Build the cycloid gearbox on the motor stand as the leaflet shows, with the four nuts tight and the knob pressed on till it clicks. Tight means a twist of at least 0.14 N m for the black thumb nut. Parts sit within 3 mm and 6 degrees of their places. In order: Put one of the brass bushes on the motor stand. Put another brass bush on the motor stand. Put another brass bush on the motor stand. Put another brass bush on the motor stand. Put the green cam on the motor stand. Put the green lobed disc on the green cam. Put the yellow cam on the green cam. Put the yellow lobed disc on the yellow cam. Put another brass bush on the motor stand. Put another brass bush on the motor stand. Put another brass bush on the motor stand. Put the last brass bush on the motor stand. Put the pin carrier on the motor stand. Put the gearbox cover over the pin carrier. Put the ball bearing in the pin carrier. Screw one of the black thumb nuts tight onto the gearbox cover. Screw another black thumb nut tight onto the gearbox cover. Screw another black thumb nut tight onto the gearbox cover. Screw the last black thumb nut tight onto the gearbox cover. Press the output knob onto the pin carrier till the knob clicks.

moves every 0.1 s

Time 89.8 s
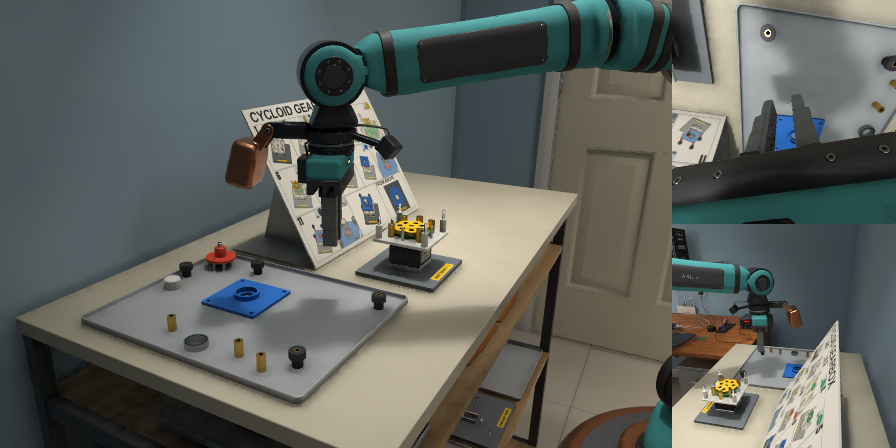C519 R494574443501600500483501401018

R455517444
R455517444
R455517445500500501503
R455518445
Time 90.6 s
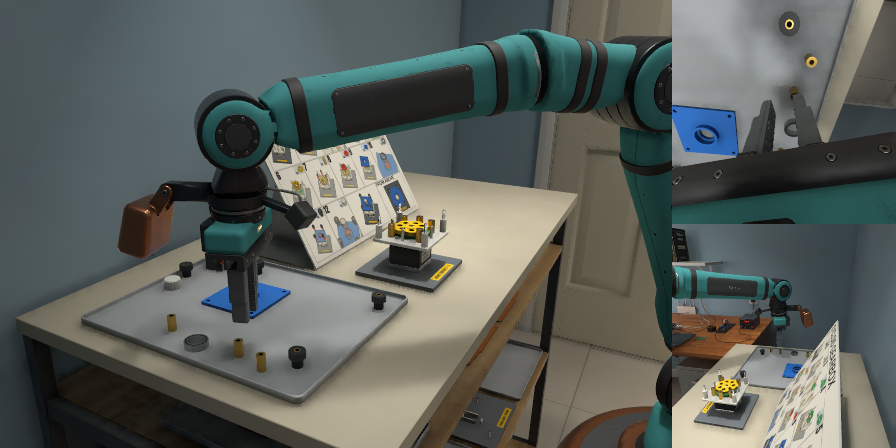C519 R469588413500600501483501401021

R492515489
R497508496
R500503498
hold
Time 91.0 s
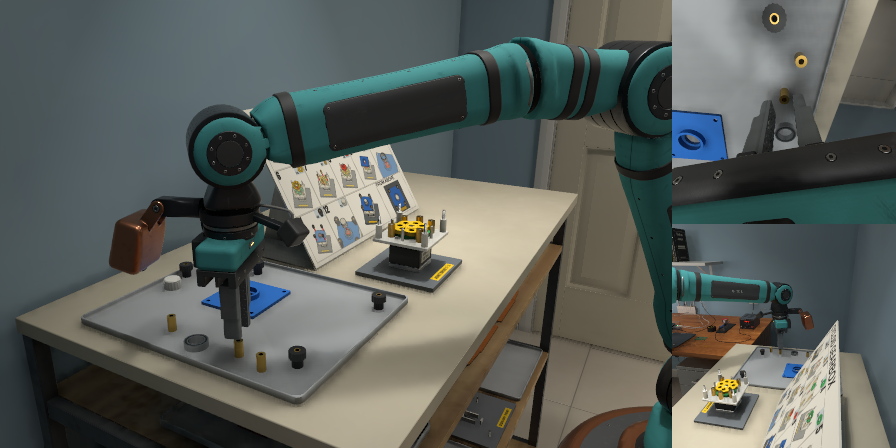C519 R467591411500600501483501401021

hold
R501499500
hold
R501500501
R501505501
R501511501
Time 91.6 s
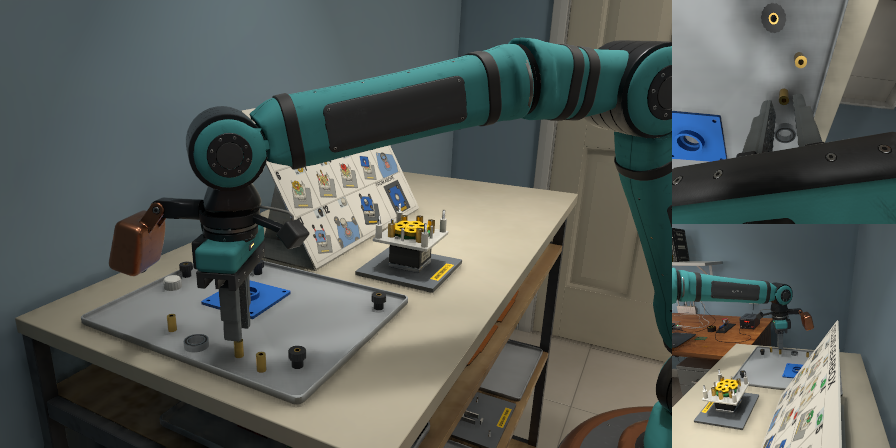C519 R467592411500600500483500401021

R501512501
R501509500
hold
hold
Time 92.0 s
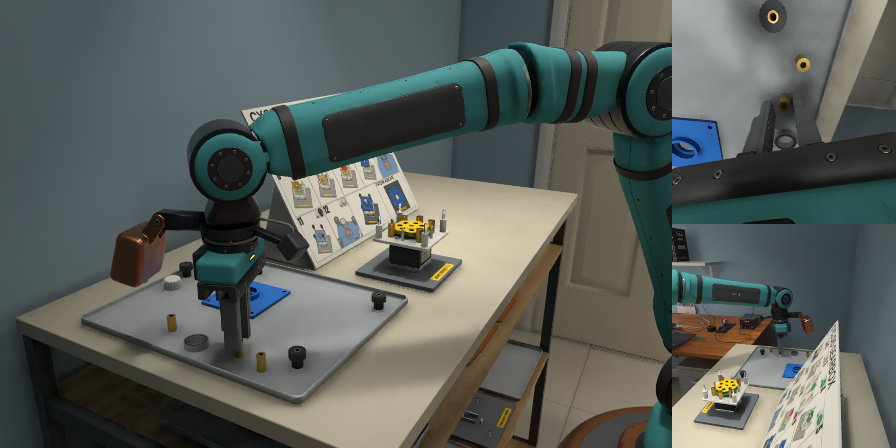C519 R467595411500600500483500401021

hold
R501499500500500500478
hold
hold
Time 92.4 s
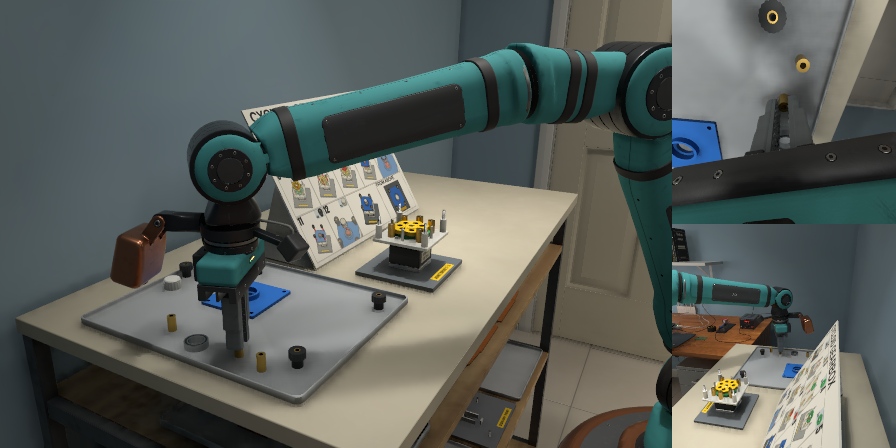C519 R467595411500600500483501401011

hold
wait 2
R502487501
R504476503
R513463513
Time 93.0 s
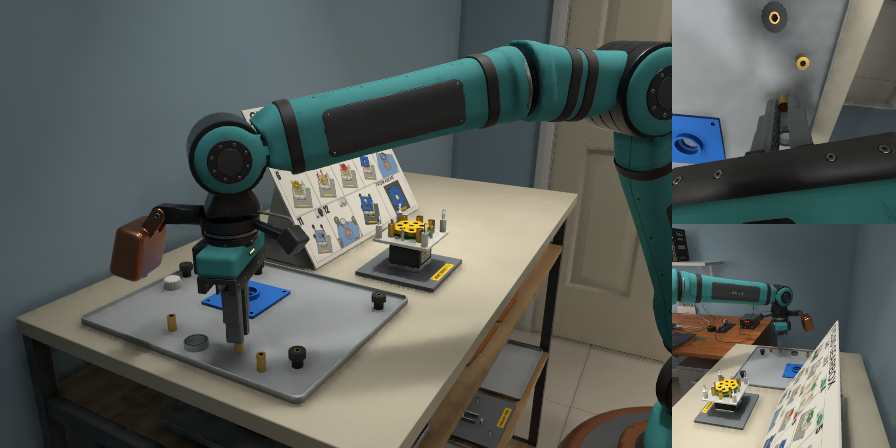C519 R467592411500600501483501401011

R524457525
R536458538
R544463547
R548468551
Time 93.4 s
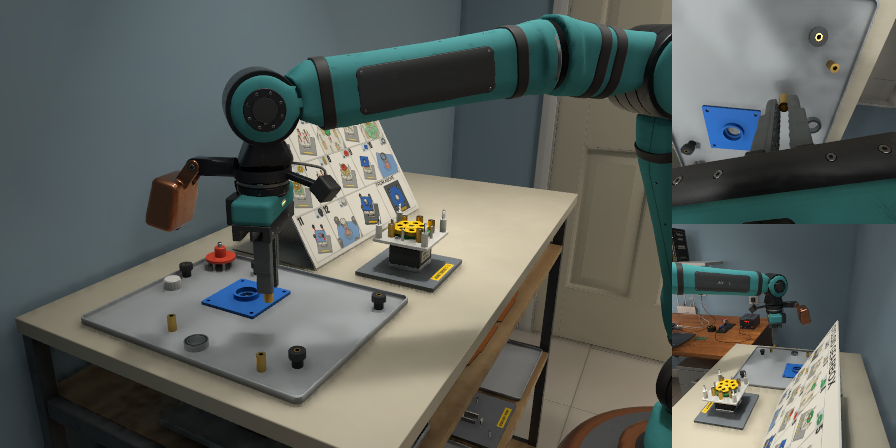C519 R478580422500600500483500401011

R549472553
R550473553
R550473554
R551474554
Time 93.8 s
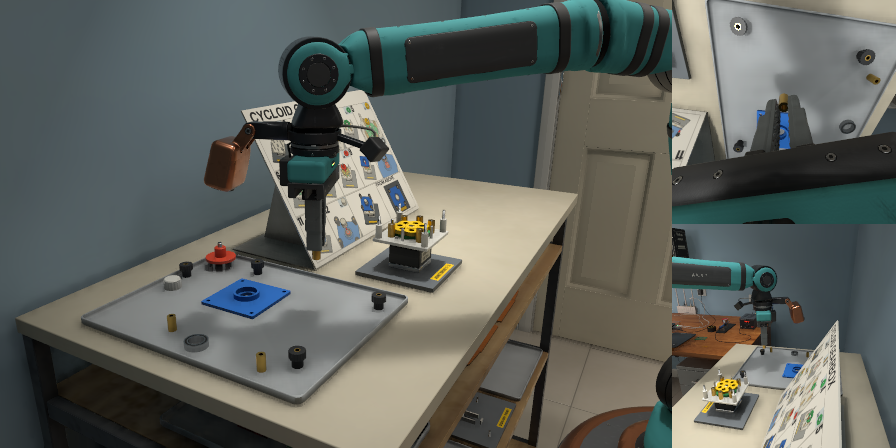C519 R493572439500600500483500401011

R551476555
R551479555
R552482555
R552488556
